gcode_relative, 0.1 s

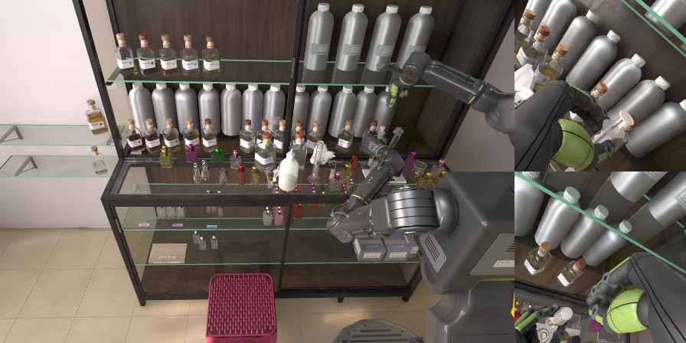R 633 43 336, 0 0 -100, 96 -27 0, 0, tips 15 41 124, 24 51 125, 7 50 125, -10 41 60, -21 40 54. L 632 49 190, 76 -60 -26, -62 -79 1, 15, tips 15 -31 124, 24 -60 126, 5 -60 125, -10 -43 56, -22 -41 51. Base. Camera -468 614 913, 77 -5 -64, -4 -100 3

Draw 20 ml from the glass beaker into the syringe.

T1 G91 G1 X-0.4 Y-0.4 Z-0.2
T2 G91 G1 X0.1 Y0.0 Z0.3 A0.0 B0.0 C0.0 S0.4
